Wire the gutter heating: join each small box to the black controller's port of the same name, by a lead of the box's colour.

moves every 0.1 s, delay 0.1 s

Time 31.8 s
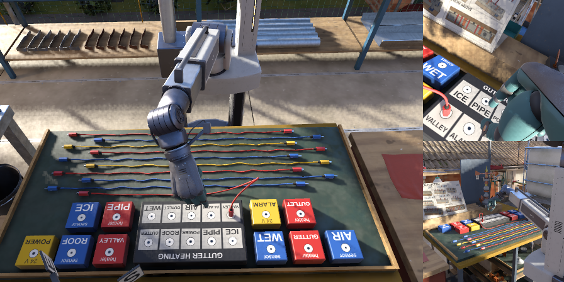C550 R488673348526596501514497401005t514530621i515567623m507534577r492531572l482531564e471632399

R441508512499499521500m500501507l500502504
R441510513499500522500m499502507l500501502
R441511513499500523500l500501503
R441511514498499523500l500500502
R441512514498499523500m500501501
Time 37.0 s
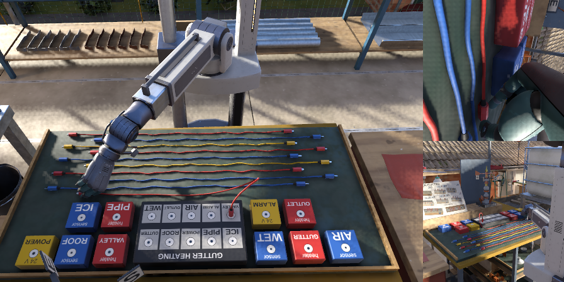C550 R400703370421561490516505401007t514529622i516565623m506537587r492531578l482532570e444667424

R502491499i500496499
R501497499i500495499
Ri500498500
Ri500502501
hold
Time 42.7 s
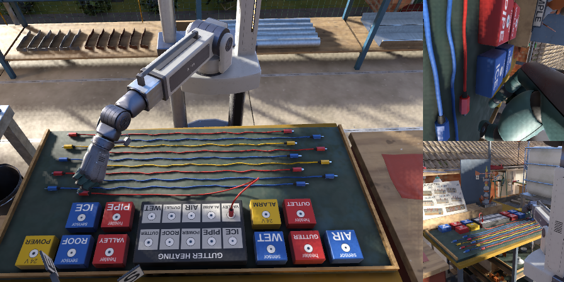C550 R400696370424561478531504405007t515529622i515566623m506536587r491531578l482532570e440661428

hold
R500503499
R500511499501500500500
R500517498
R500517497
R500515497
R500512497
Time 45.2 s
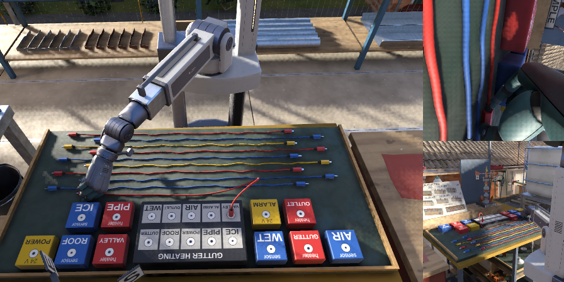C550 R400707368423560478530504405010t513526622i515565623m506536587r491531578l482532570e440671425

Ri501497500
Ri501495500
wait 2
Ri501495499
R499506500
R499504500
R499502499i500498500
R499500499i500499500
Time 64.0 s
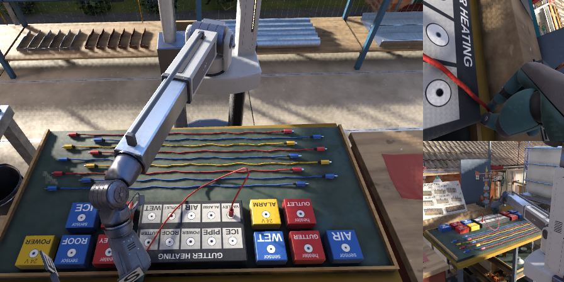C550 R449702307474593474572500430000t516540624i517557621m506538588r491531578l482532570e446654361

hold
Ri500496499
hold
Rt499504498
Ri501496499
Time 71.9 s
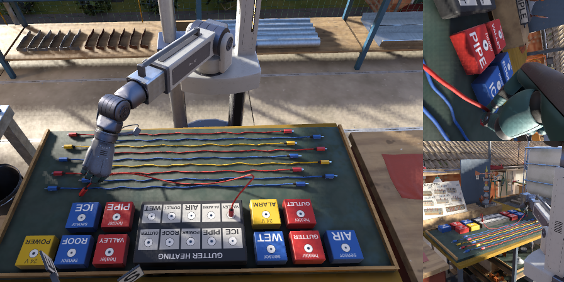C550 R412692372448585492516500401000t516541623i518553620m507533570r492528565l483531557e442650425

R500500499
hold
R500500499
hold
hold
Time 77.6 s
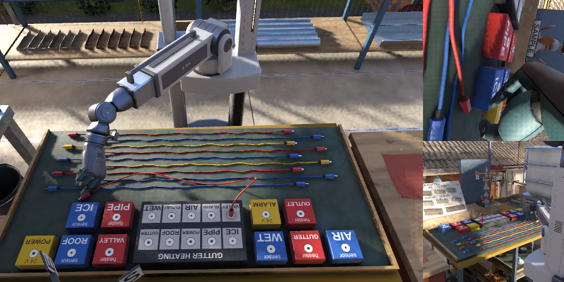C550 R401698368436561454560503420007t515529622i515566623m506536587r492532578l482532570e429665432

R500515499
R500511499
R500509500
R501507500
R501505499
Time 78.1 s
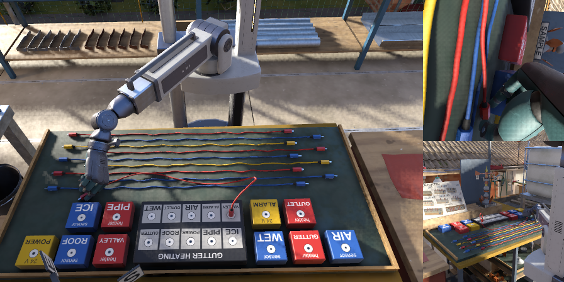C550 R401705368436561454560503420007t515529622i515566623m506536587r492532578l482532570e429670432

R500505499
hold
hold
hold
R500502499t501502500i501496499
R500503499t501504500i501495499
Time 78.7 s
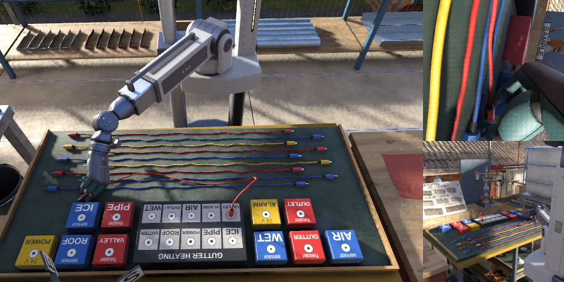C550 R401706368436561454560503420007t514530622i515566623m506536587r492532578l482532570e429670432

Ri501496499
Rt501505500i500498500
Rt501505500i500499500
R500504499t501505500
Rt501505500i500496500
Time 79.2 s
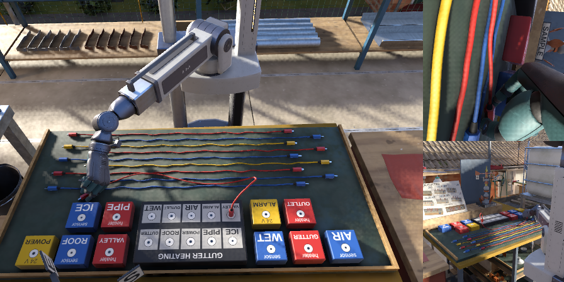C550 R401707368436561454560502420003t514534622i515567623m506536587r492532578l482532570e429671432

Rt502505499i501495499
Rt502506499
hold
Rt501505500i500498500
Rt501500500i500499500
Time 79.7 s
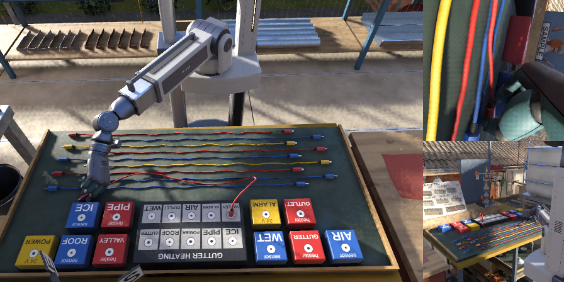C550 R402707368436561453560502420000t514537622i515566623m506536587r492532578l482532570e429671432

Rt502506498i501497500
Rt504519491i503483496m500498496r500499496l501500498
Rt506531483i505470489l501499496
R500503499t506533480i506465485m500498496r500499496l502499496
R499502500t506532481i507464485m500498496r500499496l502499496
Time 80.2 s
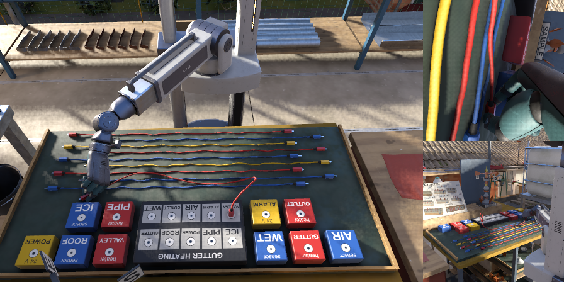C550 R402706368436561453560502420000t515541621i516565623m506536585r492531575l483531567e429671432

R499502500t505531482i506465486m500498496r500499496l502500496
R499501500t505529483i507466486m500498496r500499496l501499496
R499500500t505530482m500498496r500499496l501499496
R499499500i506467486m501499496r500499496l500499496
R500498499t504529483i505470488m501499496r500499496
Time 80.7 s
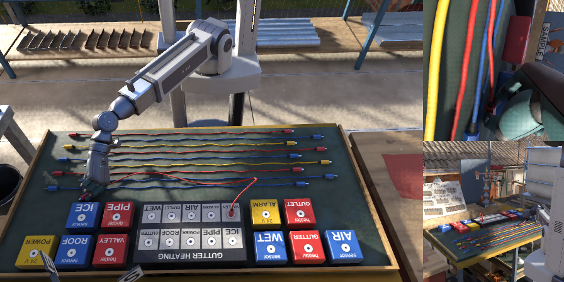C550 R401706368436561454560503420000t515541621i516563622m506535581r492529570l484530560e429670432

R500497499t502521489i503479493m501499496r500499496l500500498
R500494500t501514494i501487496m500499496r500500496l501501498
R501491500m500499496r500500496
R502489500t501514494m500499496r500500496l500501499
R502487500m500499496
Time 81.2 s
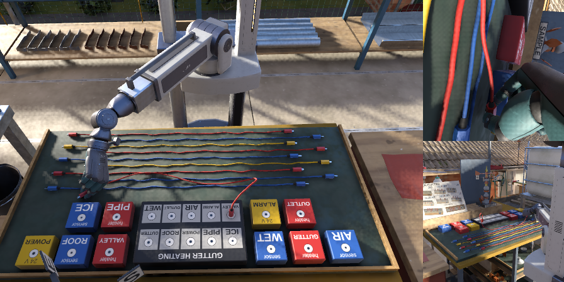C550 R402702369436561454560503420000t515541621i516564622m507534576r492529565l484531556e430667432

R501491500m500499496
hold
Rm500499496
hold
R501498500
R504488502502502498500
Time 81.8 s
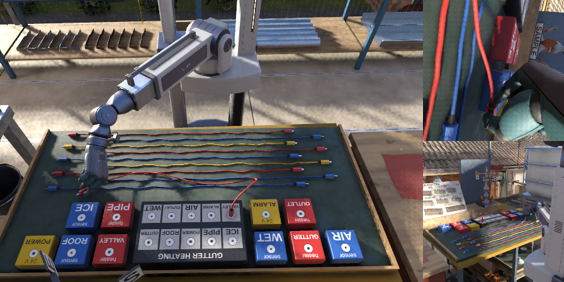C550 R402700369436561454560503420000t514541621i516564622m507533570r492529564l483531556e430665433

R505479504503504495500
R503479502505508491500
R500483499508512487500
R500486496508514483500
R501487495508516481500
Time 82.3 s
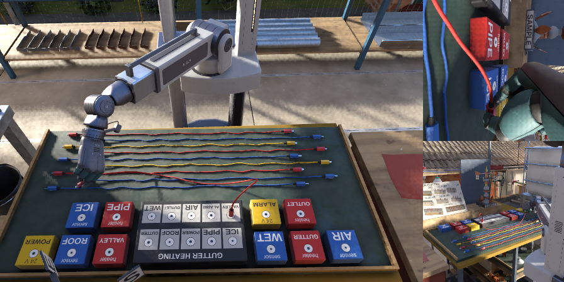C550 R403690370443578472546502411000t514541621i516564622m507533570r492529564l483531556e430651428

R504488493507516480500
R507489491506516479500
R510489488505516479500
R511489485504516479500
R513489482502516478500
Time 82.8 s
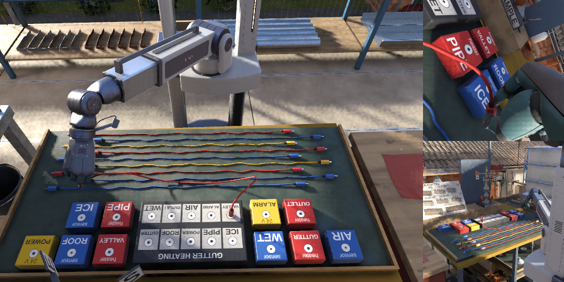C550 R408685366473596496517500401000t514541621i516564622m507533570r492529564l483531556e427640416

R514489479501516478500t502517493i503481495
R515489476500515479500t503520490i504478493
R515490473498515479500t503524488i504474491
R514491469496516478500t504527486i505471489
R513491466495516478500t505529483i501468486
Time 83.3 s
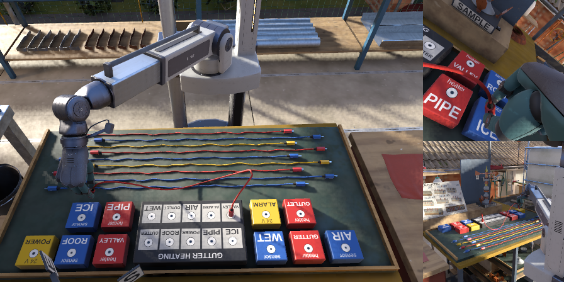C550 R418679353513599497486499401000t510542620i524560622m507533570r492529564l483531556e424635403

R512491464494515479500t510530482i497469485
R510491462493515479500t515530482
R507494459491516480500i504469486
R505500460490515481500
R503515471493511486500t516531481
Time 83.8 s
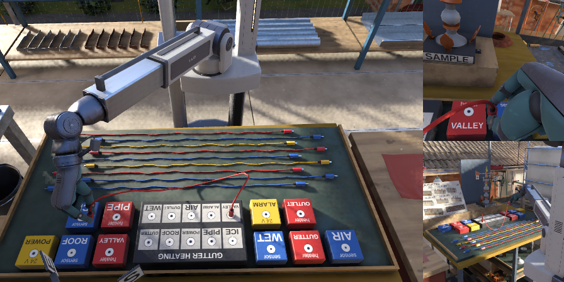C550 R424675331546585476458497409000t509541621i517561622m507533570r492529564l483531556e422639391

R500528484496506493500
R500528493497503498500
R500521498t509533480i506469487
R500511500t505530483i505473489
Rt501522489i503481494l501500500
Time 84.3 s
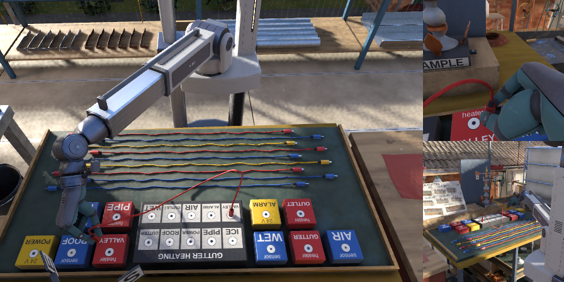C550 R425686326550581469452496412000t519541622i516562622m507533570r492529564l483531556e422651389

Rt499514494i502488497
hold
R502501499
R509503494500500502500t500514494l500500501
R516506490500500504500
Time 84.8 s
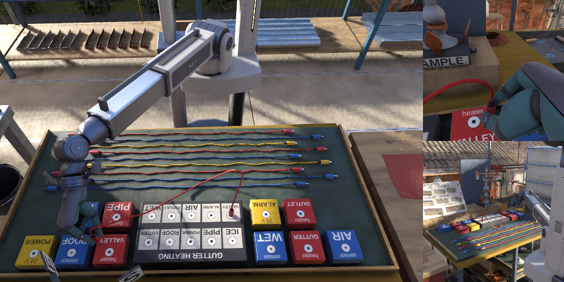C550 R426687325549582469452495412000t517540622i516563622m507533570r492529564l483531556e423651388

R517509490500500505500
R513510492500500505500
R507509495500500503500
R502507499
R500505500t500513494i502486496
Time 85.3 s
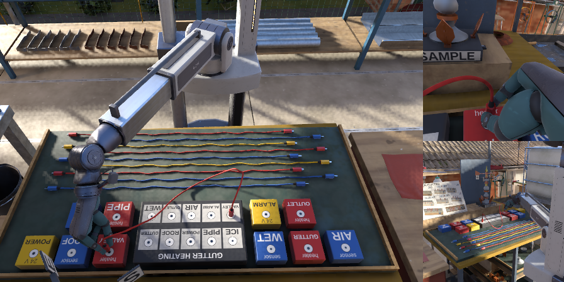C550 R431692322543585469453492412000t517540622i516563622m507533570r492529564l483531556e430655386

R500505500
R500504499
R500503499
R500502500
Rt500516494i503484496
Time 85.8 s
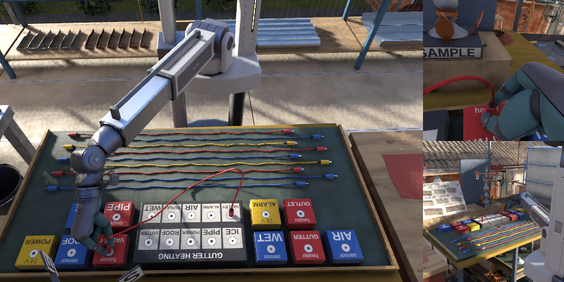C550 R431694322544585469453492412000t516540621i516563622m507533570r492529564l483531556e430656386

Rt500519491i503481494l501500501
Rt501522489i504477492
Rt501525487i504473490
Rt502528485i504470488
Rt503531482i503467485
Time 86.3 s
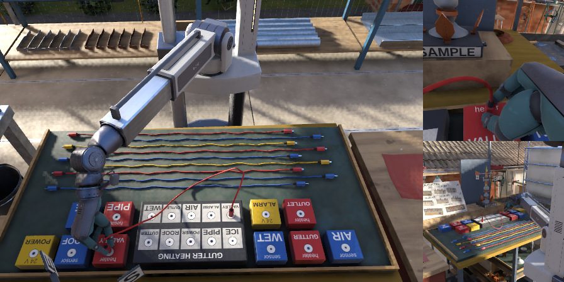C550 R431694323544585469453492412000t515541621i517563622m507533570r492529564l483531556e430656386

hold
hold
R500503498504500501500t503526486i504473489
R500503497507500501500t502522489i503477492
R500504497506500502500t502519491i503480493
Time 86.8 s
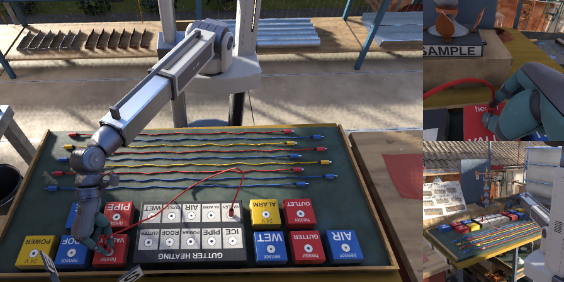C550 R432694322543586473453496412000t515541621i516563622m507533570r492529564l483531556e430655384

R500504498504500503500t502516493i503482495
R501503498504500506500t501515494i503484496
R502503498505501509500t499514495i501485496
R502503498506501510500t499513495
R501503498507500511500i501486496
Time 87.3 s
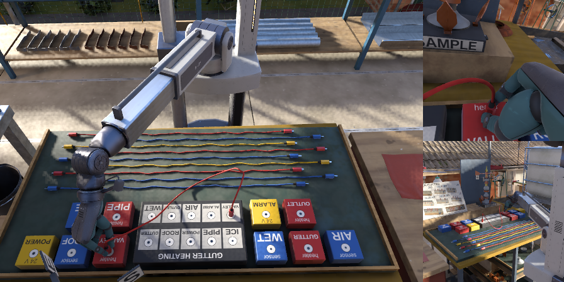C550 R432694322532593480452498412000t516540622i517563622m507533570r492529564l483531556e435651381

R501503498506500511500i501487496
R501503498506500510500t499513495
R500503499504500507500i501488497
hold
hold
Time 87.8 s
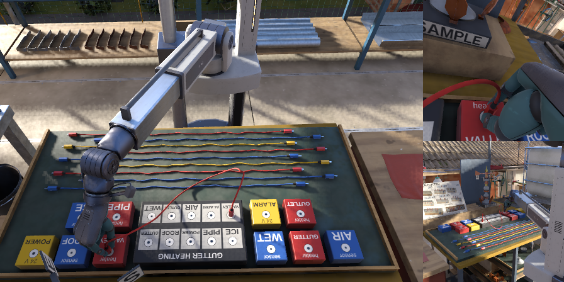C550 R432694322518597487453497412000t516540622i516563622m507533570r492529564l483531556e441649377

hold
R498504501497500497500t499516493i502483495m500500501l501500502
R498505502494501495500t501527486i504471489m500500502r499501500
R498506501496501497500t503533480i506464484m500500501
R499508500499500499500t503533480i506464483
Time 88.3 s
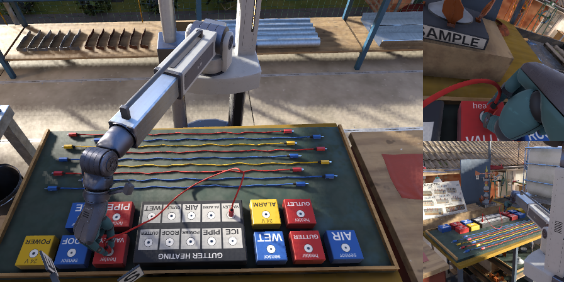C550 R432694322523596481452494412000t516541622i517562622m507533571r492529565l483531557e439651380

R499509499501500499500t503533480r500500498
R499510499502500499500m500500499l501500500
R499511499502501500500i506464483
R499512499502503500500t505535478i506465484
R500512500502509499500
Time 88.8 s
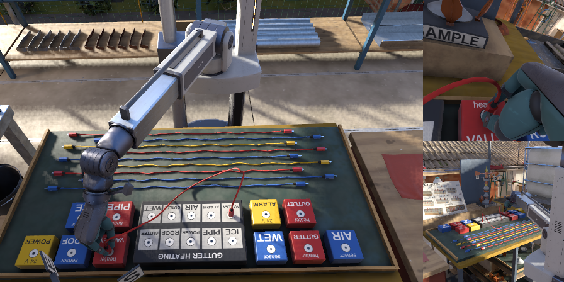C550 R432695322523595481450495413000t516541621i517563622m507533570r492529564l483531557e439651380

R500512500502515499500
R501509500501517500500
R501509500501518500500
R501509499502518500500
R501510499502517500500
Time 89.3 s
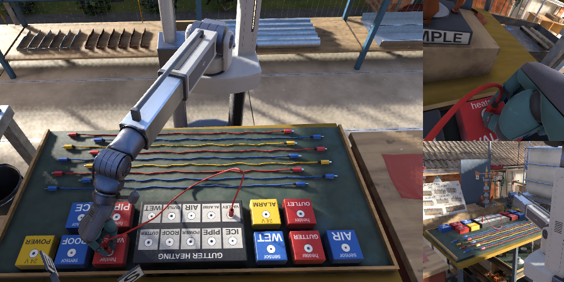C550 R432696322518595476427497432000t514542621i517563622m507533570r492529564l483531557e448652379

R500510500501511500500
hold
hold
R499505500
R499501500
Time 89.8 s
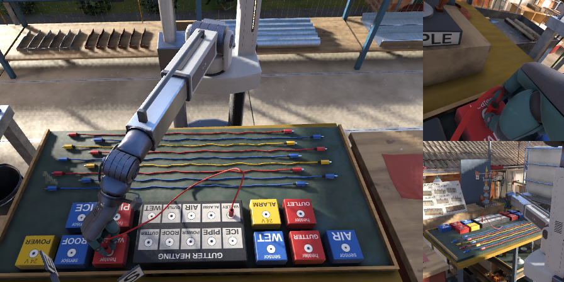C550 R432696322516595475421497439000t513542621i517564622m507533570r492529564l483531557e451652378

R499499500
R499498500
hold
hold
Rt504519491i502481494r500500499l500500501
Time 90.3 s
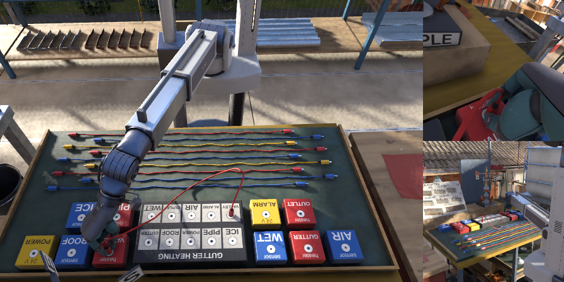C550 R432695322516596475421497439000t512542621i516563622m507533570r492529564l483531557e451651378

Rt500500499i501500500r500500499l500500499
R499500501t500499500i500501500r499500500l501500500
R498498502r499500500l501500500
R495489506t501500500i499500500r500500501
R491479512t500499500i500501500r501500500
R488470518t500498500i500502500
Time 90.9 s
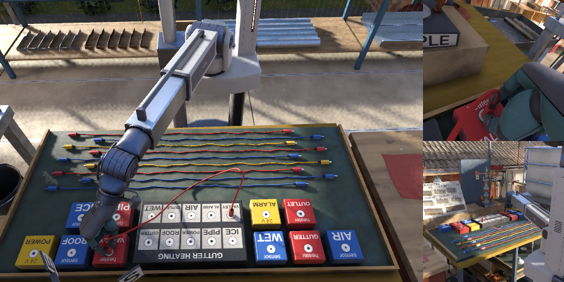C550 R431692324515596475420497439000t513540621i516566623m507533570r492529565l483531556e449647380

R485464521t501494500i500503500m500500503r500500503l499501504
R480461526502498501500t502491500i499503500m500502511r499500503l499500505
R476462529505496503500m500501508r499501509l499501510
R473475526510491508500t501495501m499503511l500500505
R472490523514486512500i500499500m499502507r499501504l500501508
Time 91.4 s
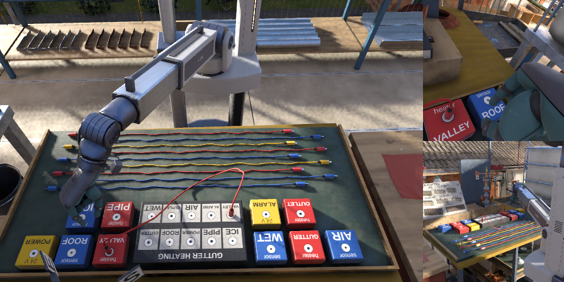C550 R420673338513597481424497436006t514531621i516569623m507534579r492529571l482531564e440630391

R473498520515485513500m499502507r499501503
R473500520515485515500i500498500m500501503r500501503
R474501520514484516500t501500500i500497500m500501502r500501503
R475501520513484516500l500501502
R475501520512484517500
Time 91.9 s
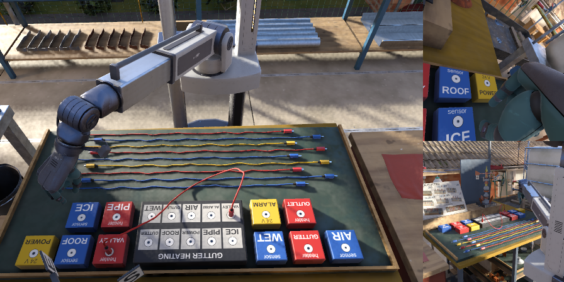C550 R404672350487599507447499415007t515529622i516567623m506536586r492531578l482532569e432627394

R475501521511484518500
R475502521510485519500
R475503522508485519500
R476506522507484519500
R476511523506484520500
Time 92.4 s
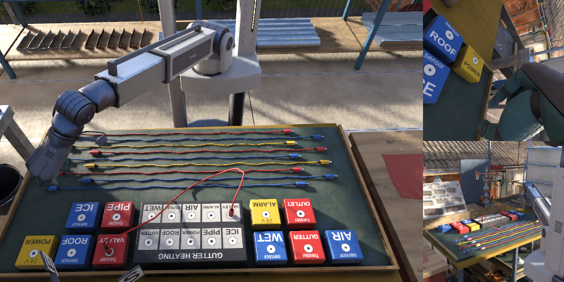C550 R388672362451586515474502403007t515529622i516566623m506536587r491531578l482532570e428633405

R475522523505484520500
R476531522504485519500
R481536517502488515500
R488536512501492510500
R494529506500495506500
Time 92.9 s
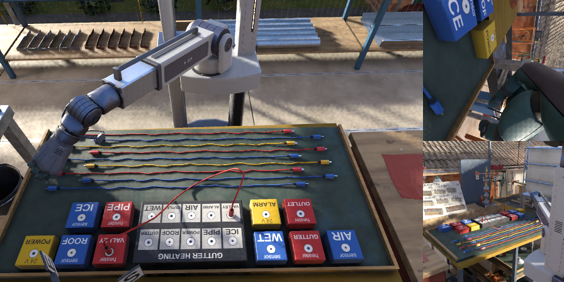C550 R375686373423564503500504400007t515529622i516566623m506536587r491531578l482532570e425654421

R497520503500498503500
R499510501
R500503499
hold
hold
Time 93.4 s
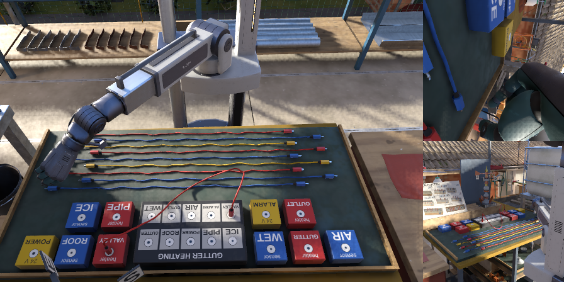C550 R374693374421561500503504400007t515529622i516566623m506536587r491531578l482532570e424659422

R501512499
R501524499
R501526499
R501520499
R501515500
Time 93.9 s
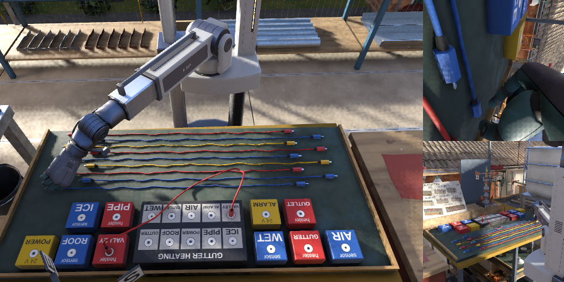C550 R374703374421561500502504400007t515529622i516566623m506536587r491531578l482532570e425667422

R501510500
R500506499
R500504499
R500503499
R500502500
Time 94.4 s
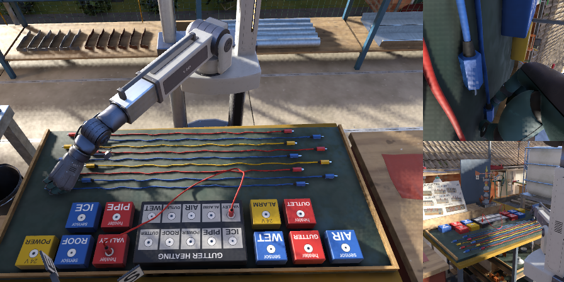C550 R374706374421561500503504400007t515529622i515566623m506536587r491531578l482532570e425670422

R500502499
R500502499
Rt501499500
hold
Rt501501500
Rt501505500i501497500
R500503499
Rt501505500
Rt501506500i501495499
hold
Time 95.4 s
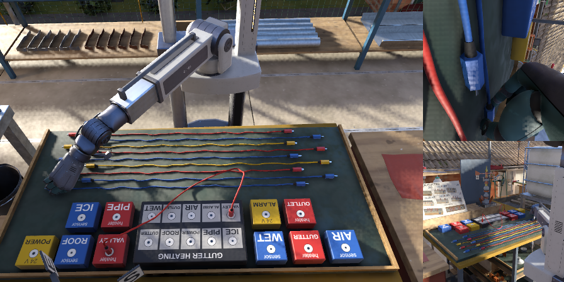C550 R374706374421561500502503400004t514532622i515566623m506536587r491531578l482532570e425670422

Rt501506499i501496499
Rt501506499i500498500
Rt501506499i500499500
Rt501501499i500503500
Rt503513494i502489497m500499498r500500498l501500499
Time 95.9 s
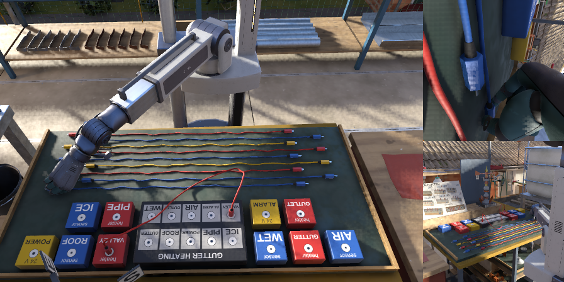C550 R374707375421561500502503400000t514538622i515566623m506536587r491531578l482532570e425671422

Rt504525487i504475492m500498496r500499496l501499496
Rt506532481i507465485m500498496l502499496
Rt505530483m500498496r500499496l502499496
Rt505528484m501498496r500499496l502500496
Rm501498496r500499496l501499496
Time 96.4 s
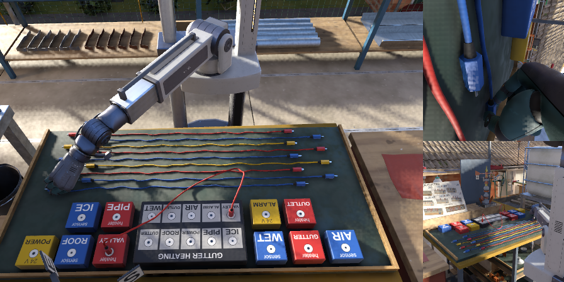C550 R374706374421561500503503400000t515542620i515564622m506536584r492530574l483531565e425671422

R500504501m500498496r500499496l501499496
Rm500498496r500499496l500499496
hold
Rt504527484i506467486m500499496r500499496l500500498
Rm500499496r500499496l500501498
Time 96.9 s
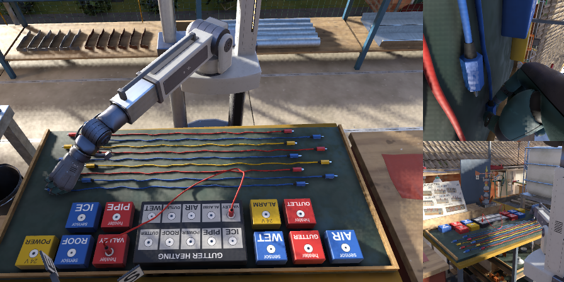C550 R374706374421561500503503400000t515542620i515564622m506535580r492528568l483530559e425671422

hold
Rm500499496r500500497
hold
R500503500m500499496r500501498
R500502500m500499496r500501498
R500501500
R500500500i506466485m501499496r500500498
R500498500
R500496500
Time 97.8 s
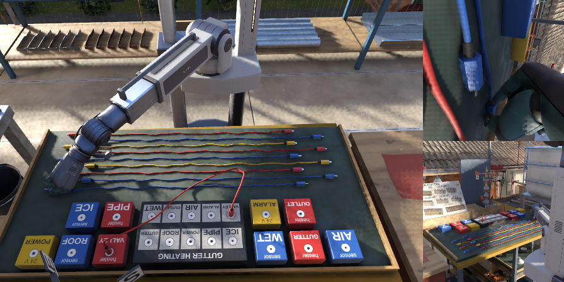C550 R374706374421561500503504400000t515542620i516564622m507533572r492529564l483531557e425670422

R500494500t503524487i505470488m500500498l501500500
R501492500t501516493i503478493m500499498r500500498l501500499
R502489499t500509496i502486496
R503487499
R502491499t501511495l500500501
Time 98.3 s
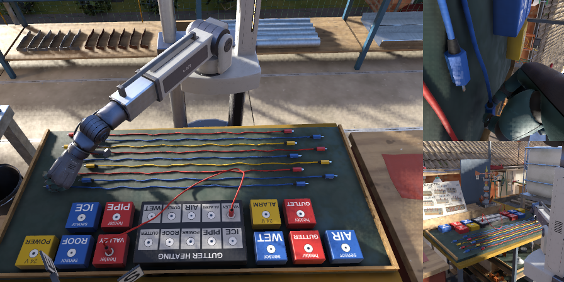C550 R375702375421561500503504400000t514540621i517563622m507532569r493528563l483531555e425666422

Rt501513495i501488497
R500500499
hold
hold
R506488499500500499500
